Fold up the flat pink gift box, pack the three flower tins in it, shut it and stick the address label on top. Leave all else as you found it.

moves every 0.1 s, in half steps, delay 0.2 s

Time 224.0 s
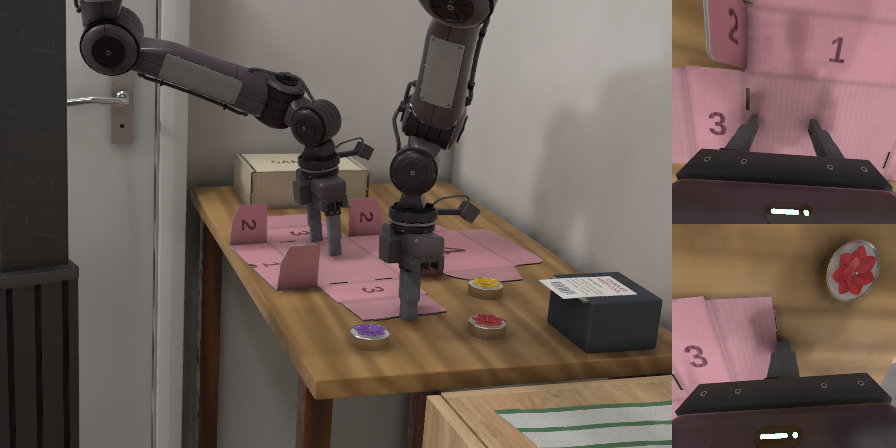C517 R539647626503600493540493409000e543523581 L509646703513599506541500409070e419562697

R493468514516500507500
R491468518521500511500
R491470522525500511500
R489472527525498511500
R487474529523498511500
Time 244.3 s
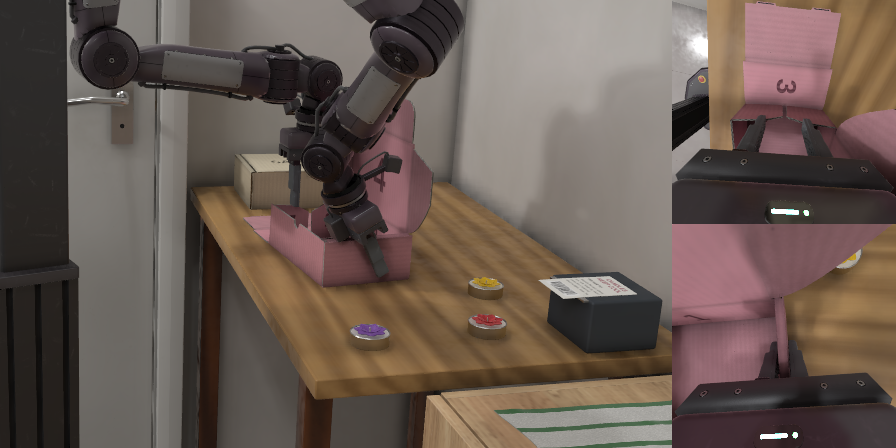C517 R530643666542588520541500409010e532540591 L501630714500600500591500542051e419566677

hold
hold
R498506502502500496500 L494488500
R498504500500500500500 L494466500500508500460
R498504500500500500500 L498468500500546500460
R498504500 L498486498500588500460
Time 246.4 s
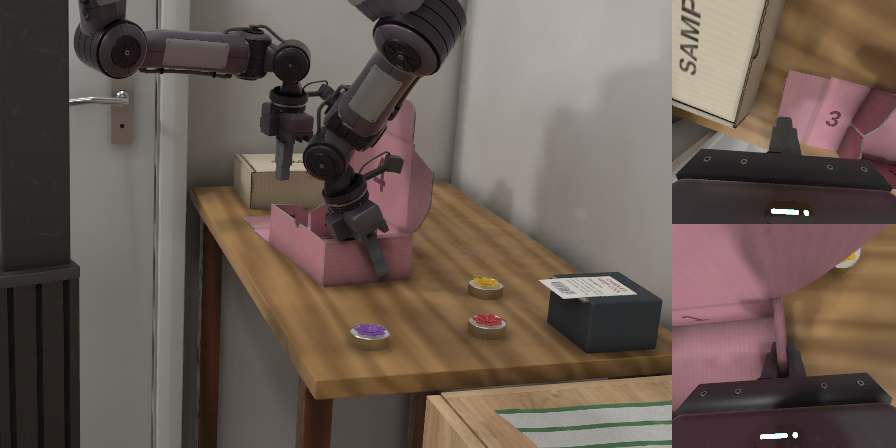C517 R530643666541589519541500409009e532539591 L486629748496600508553508415000e418563694

L492562510
L496536504
L498510500
hold
hold
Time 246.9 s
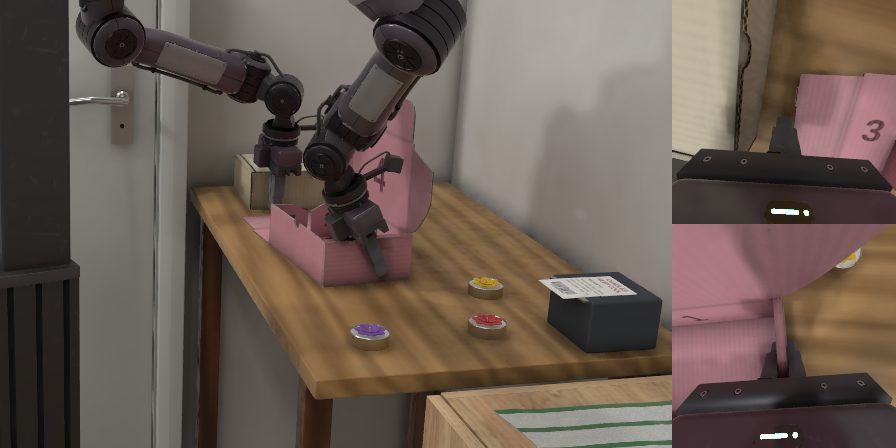C517 R530643666541589519541500409009e532539591 L484645753496599509541510409000e416560704

L498508494496498498500
L496516490494496498500
L498510490
L502502492
L502500490
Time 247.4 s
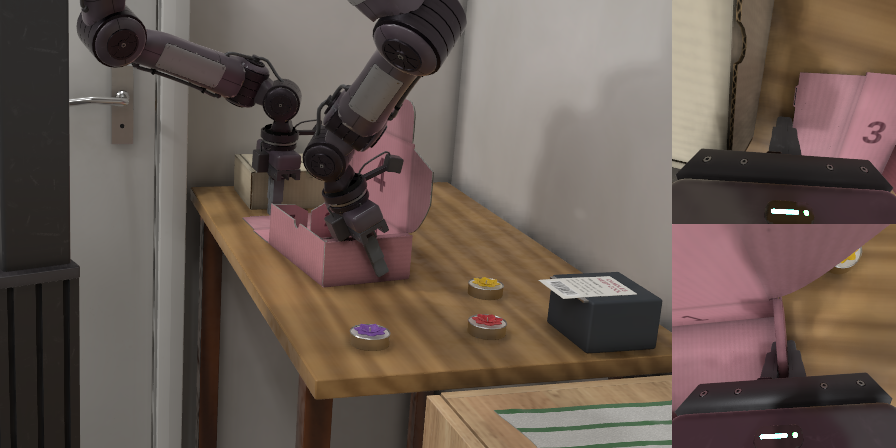C517 R530643666541589519541500409009e532539591 L484647752497600507542507410000e416560703

L505500488498500500500
L502492490496500498500
L505482488
L505474486494502498500
L505468484490502496500
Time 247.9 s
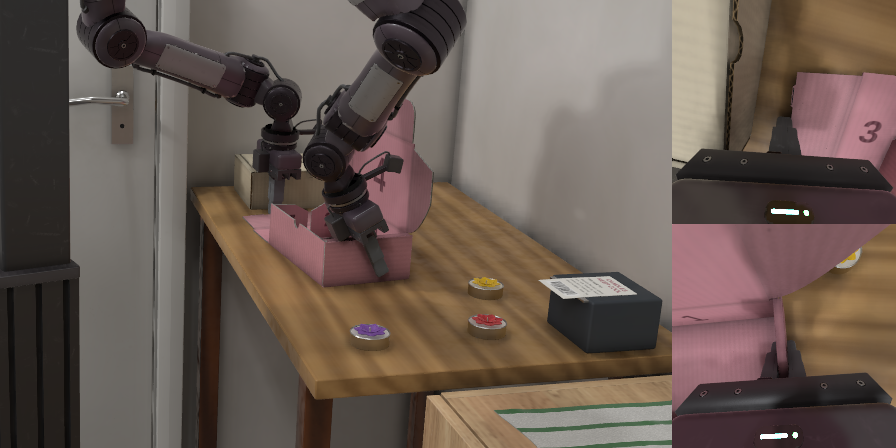C517 R530643666541589519541500409009e532539591 L484646751498600506543506410000e417560703

L507468480488500493500
L509472478486500493500
L509476474488502495500
L511478473490500496500
L511480473492500496500
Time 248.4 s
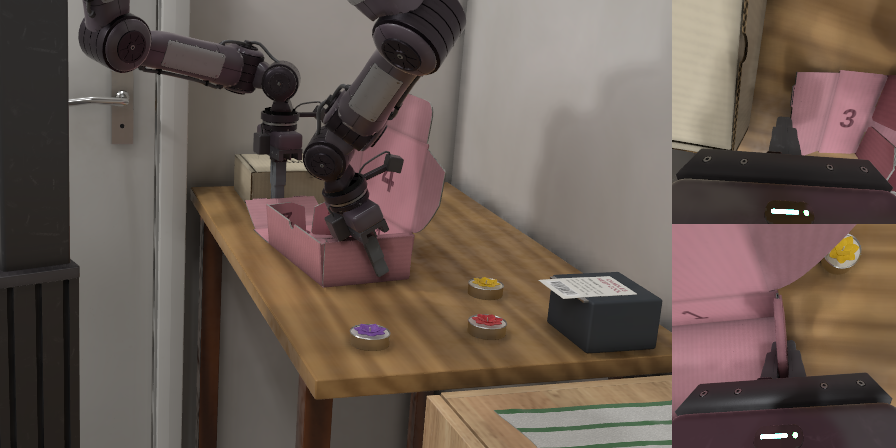C517 R530643666541589519541500409009e532539591 L485638748502600497543497410000e419562698

L511484473494500498500
L511484475
L507486478
L498498502504500502500
L487516525512500505500
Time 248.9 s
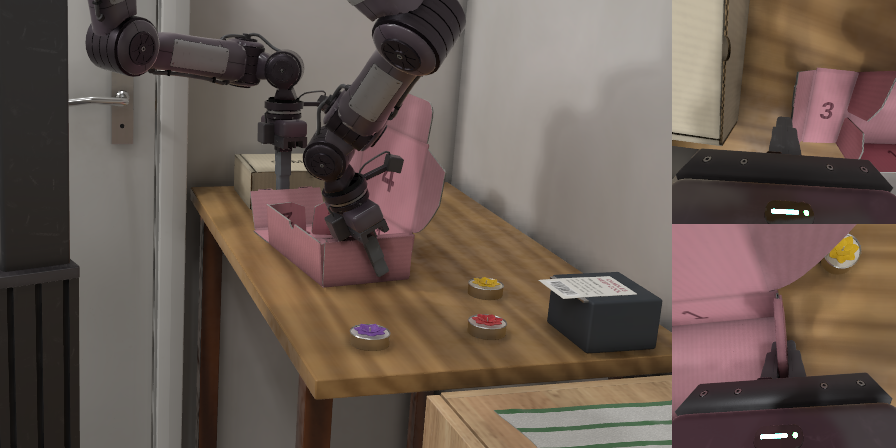C517 R530643666541589519541500409009e532539591 L488632743503600493542492410000e423563693

L480532537514500507500
L480542533512500505500
L487548523510500502500
L494548510506500502500
L498528504
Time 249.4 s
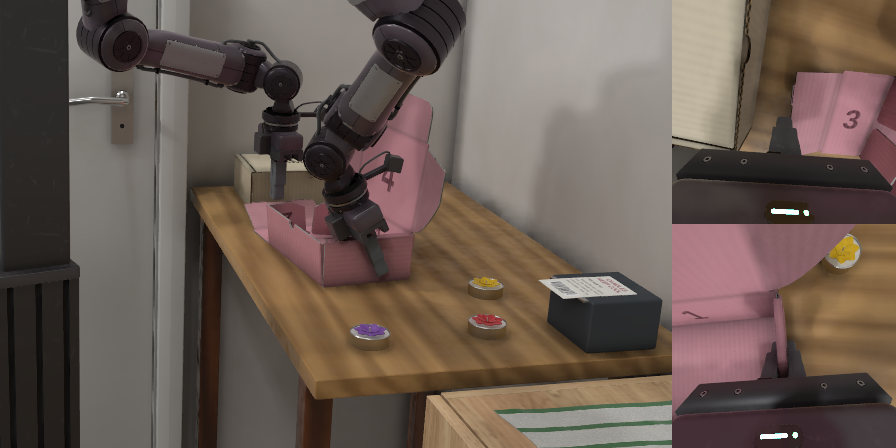C517 R530643666541589519541500409009e532539591 L485640750499600503543503410000e418562699

L498506500
hold
hold
L510496498498506500500
L520490499496510498500
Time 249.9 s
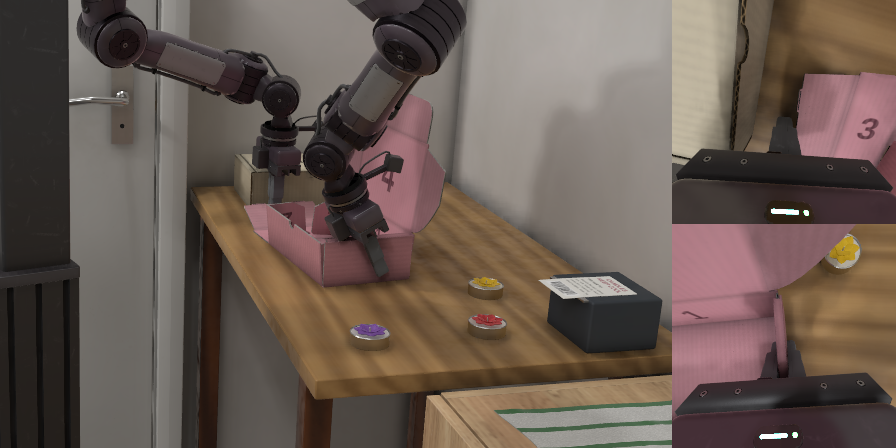C517 R530643666541589519541500409009e532539591 L484645751498600505543505410000e417560703

L520478495496506494500
L513468487496502490500
L513454479501500486500
L520444469505500482500
L528438459507500476500
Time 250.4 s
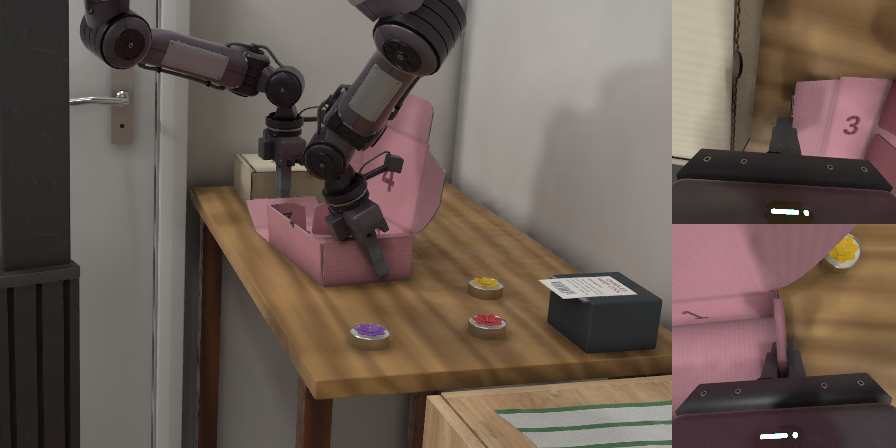C517 R531643666541589519541500409009e532539591 L488639750504600502539500408000e418561702

L534436454507500472500e470512462
L532450460505500474500
L526466467501500478500
L523474471499500480500
L524474469499498480530
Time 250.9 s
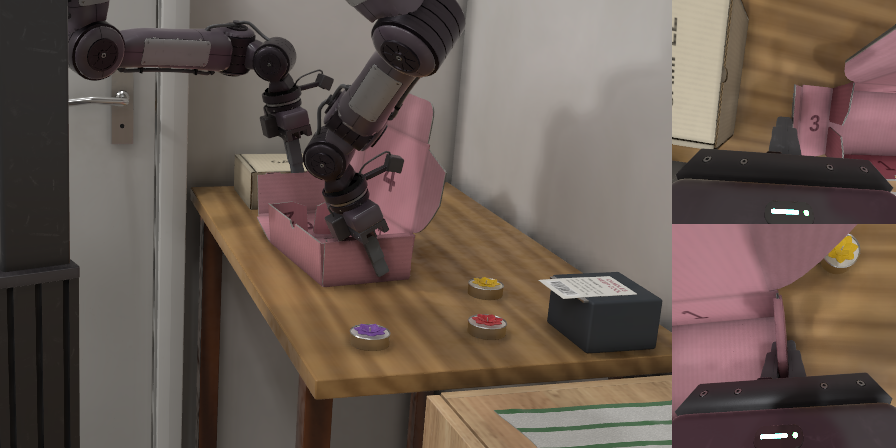C517 R531643666541589518540500408009e532539591 L495624740526596508538497408000e410564691

L526474455499498474500
L531476441498498466540
L529492437496496464540
L525512439494496466540
L523530441487496473540
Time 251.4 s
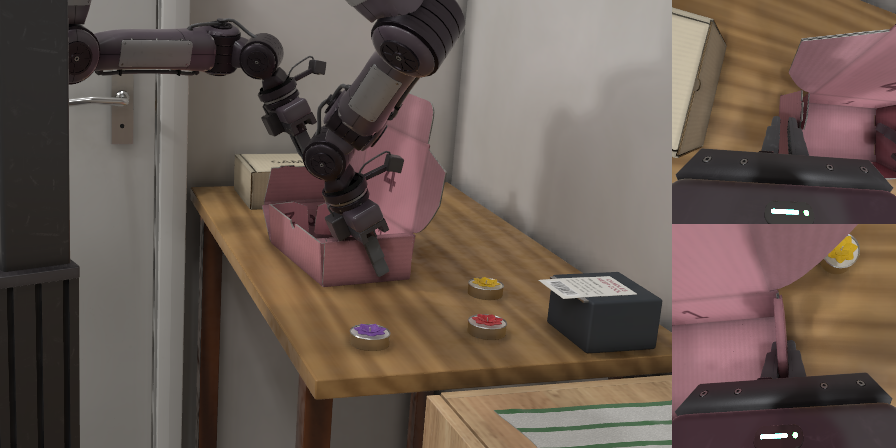C517 R531643666542589518540500408009e532540591 L503618728549587507538486409017e402565683

L521540447481498481527
L512542467486500491500
L505538484496500498487
L500534490502500502500
L500532490506500502481
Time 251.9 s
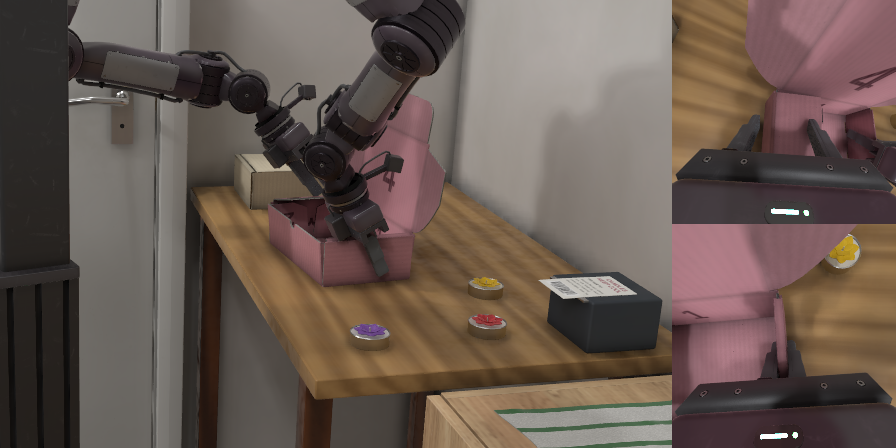C517 R531643666541589518541500409009e532539591 L508626716564576499536469412066e398565675

L500532492512500505500
L500532496518500509491
L498530500523500511500
L498532500523502511491
L496532504523500511500
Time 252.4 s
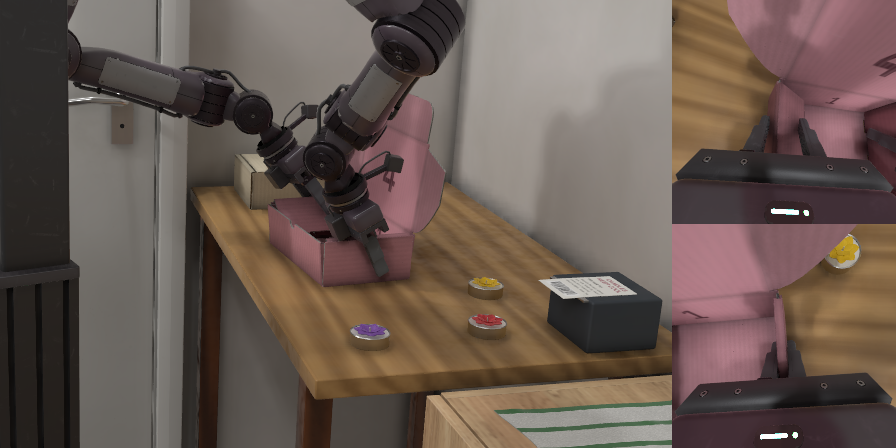C517 R531643666541589518541500409009e532539591 L509635715561579508538480410040e397565674

L496530502521500511468
L496518508514500507500
L498514502504502502500
L500508494
L498506496
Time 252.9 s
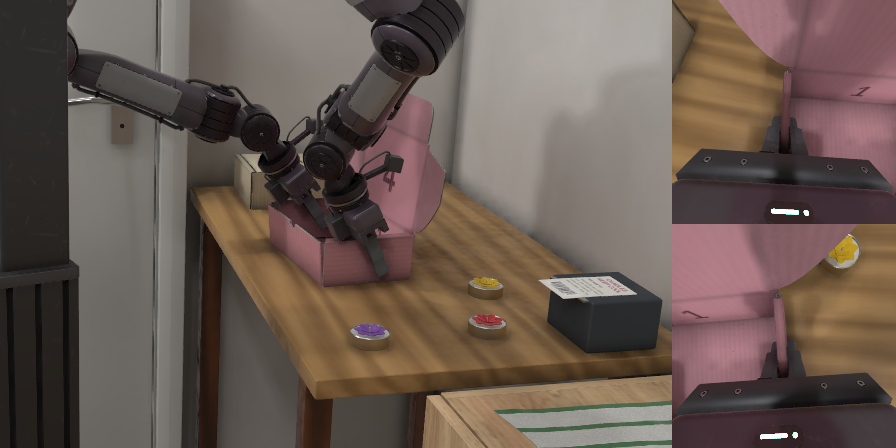C517 R531643666542589518541500409009e532539591 L507640718555580524540500408009e397565677

L498502498
L498500500
L498496500
L498494498
L498490498
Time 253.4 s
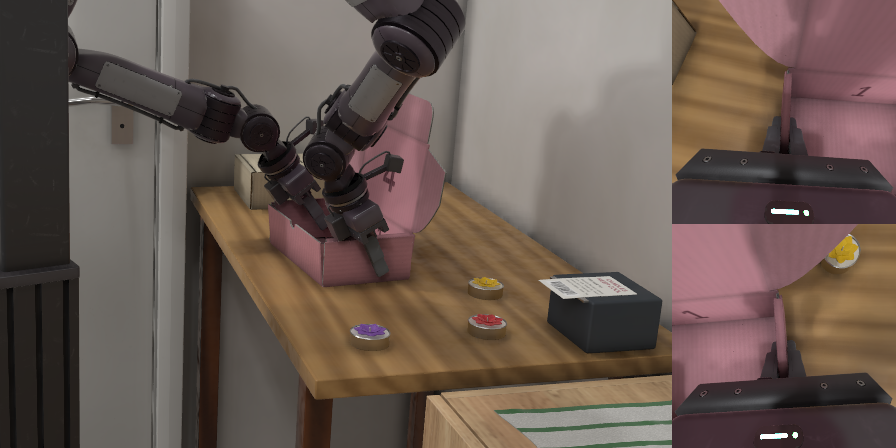C517 R531643666542589518541500409009e532540591 L507640718555580524540501408009e397565677

L498490498
hold
L500494496
hold
hold
L502510498494500500507
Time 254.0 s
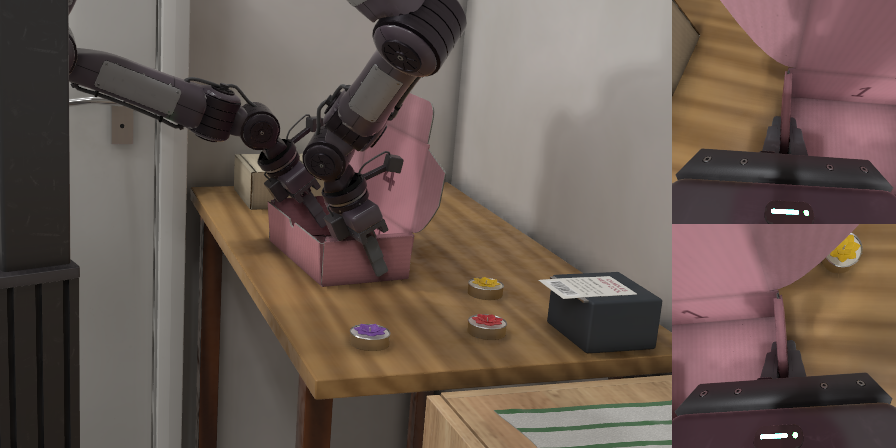C517 R530643666541589519541501409009e532539591 L507639718554580525540502408009e396564677

R500506498 L504524500494498500500
R500512502502498494500 L502530500
R500518504504498490500 L500538500
R500528506 L500548500
R500534504504498492506 L500546500498498502510
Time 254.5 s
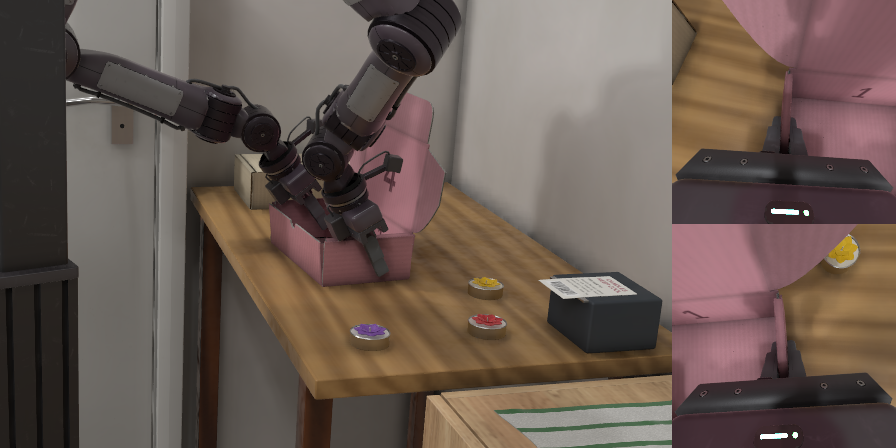C517 R531643666543589518540500408009e531540592 L508640718555580524540500408009e398565677

R500536504 L500544498498498502506
hold
hold
hold
hold
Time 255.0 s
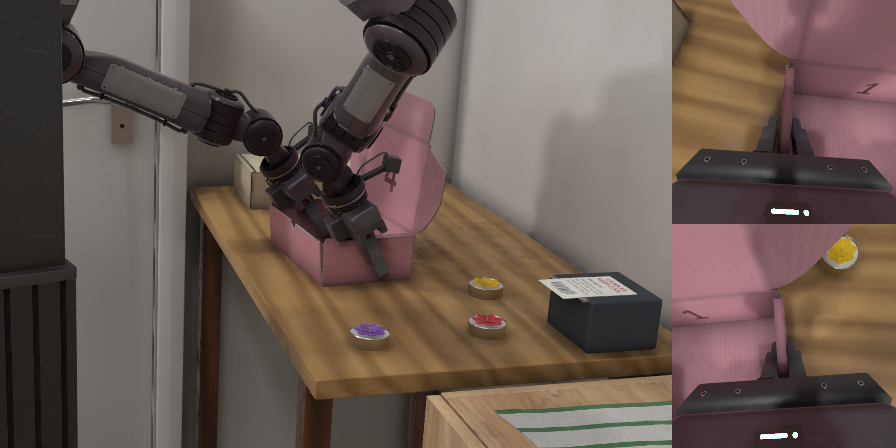C517 R531644667543588519540500408015e531540593 L507643718553582523540499408020e401565678

R504530502503500488500
hold
L502536504
R506530500
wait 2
R506512500 L502518504
R506494500501502486497 L502502504504498496497
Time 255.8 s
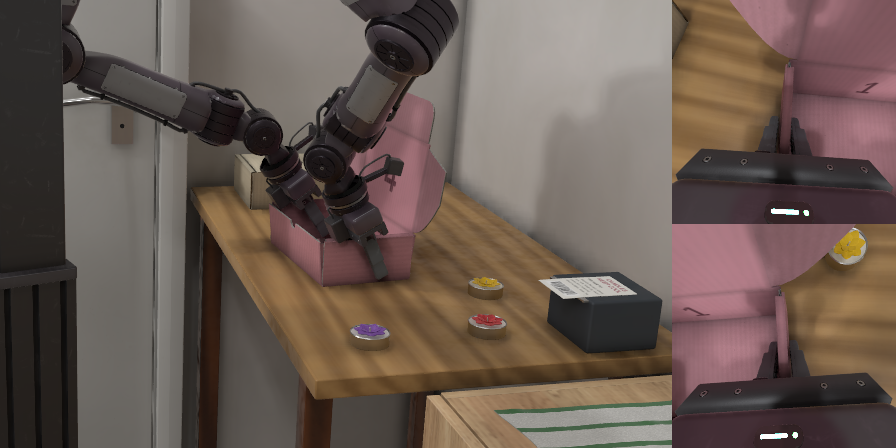C517 R530644667540589520541502409015e531540592 L507643718553582522540499408016e401565678

R506488500 L504492504
R502486500 L502490502
R498488498502500492497 L498490500
R496490498502500494497 L494490498502498496497
R496494498
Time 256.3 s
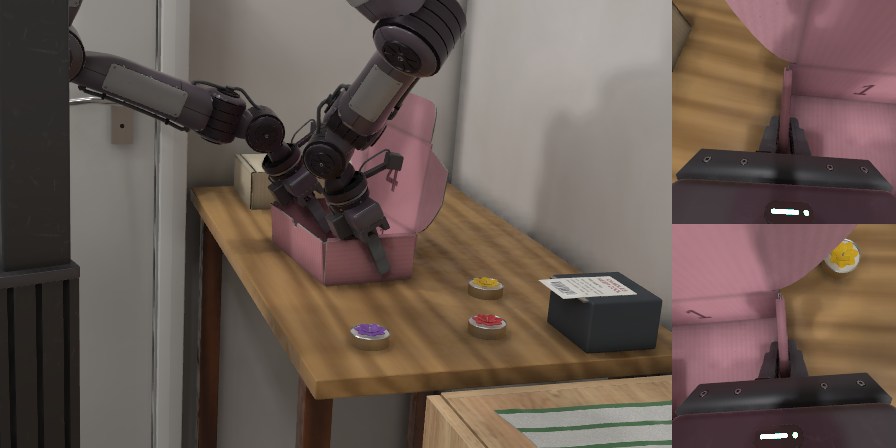C517 R531642667544588519541500409013e532539591 L509642718553582523540499408013e399565677

R496496500502500498497 L498498498502500500497
hold
R498500502500498500500 L500502498500500500500
hold
L500500496
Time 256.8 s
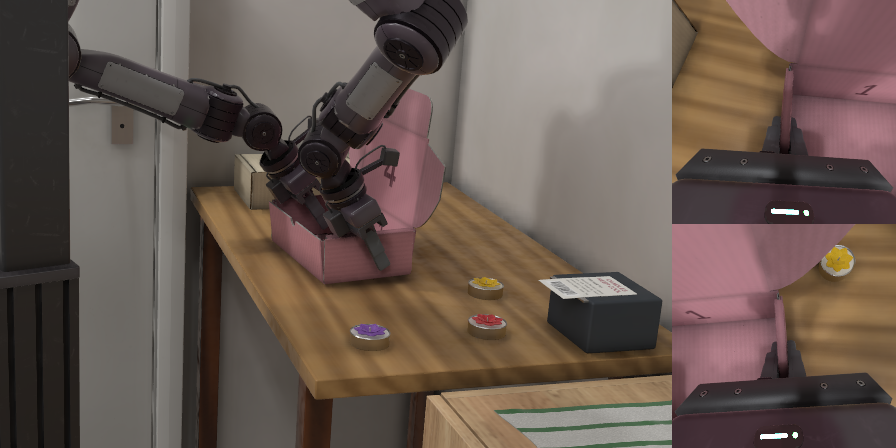C517 R531641667546587520540500408009e532539591 L508640718554581524541500409009e398565677

R496500500 L500500496
R496508500 L500508496
R496516500 L500518496
R496520500 L500522496
R496526500 L498530496
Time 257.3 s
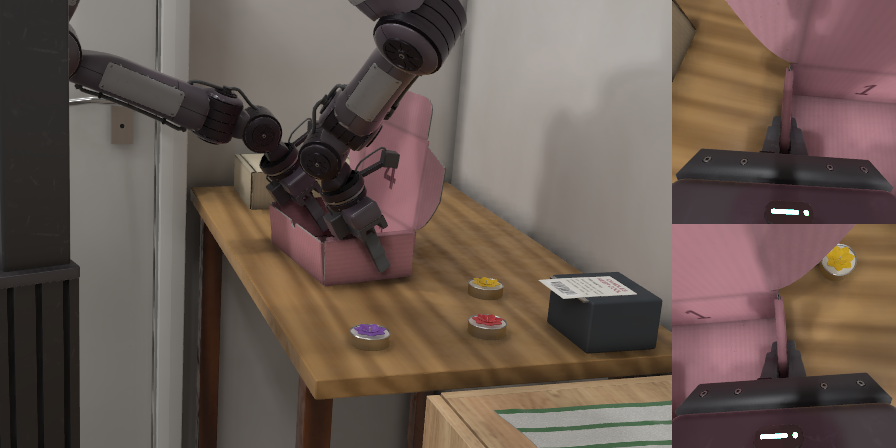C517 R531642667546587520541500409009e532539591 L508641718554581524541500409009e398565677

R494534500 L498536496
R494540500 L498542496
R494540500 L498542496
hold
L498540496
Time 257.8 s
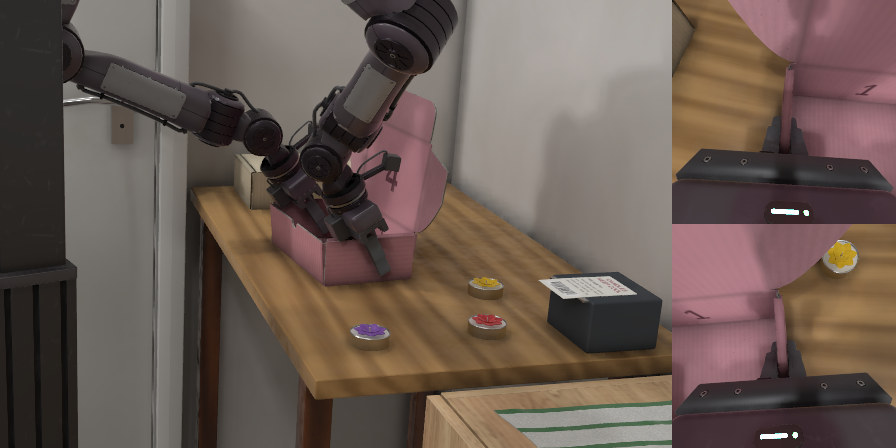C517 R531643667545587519540500408009e531539593 L508642719554581524541500409009e400565678

R496536500
hold
hold
L498538496
hold
